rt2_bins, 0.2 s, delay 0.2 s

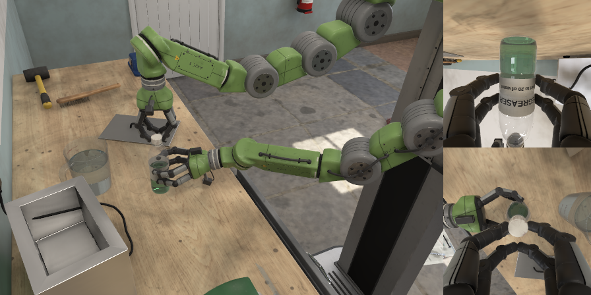R 673 -257 1091, 0 0 -100, 92 -40 0, 24, tips 18 -18 147, 18 22 147, -18 6 142, -18 -6 142. L 681 -240 979, 89 -40 -24, 41 91 0, 48, tips 18 32 146, 18 -33 146, -18 -32 146, -18 33 146. Camera 871 586 1683, -34 -73 -60, -91 41 2

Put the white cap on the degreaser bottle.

0 128 128 128 128 128 128 236 128 128 128 128 127 128 128 128 128 128 128 128 128 128 128 128 128 128 187 128 128 128 128 128 128 128 128 128 128 128 128
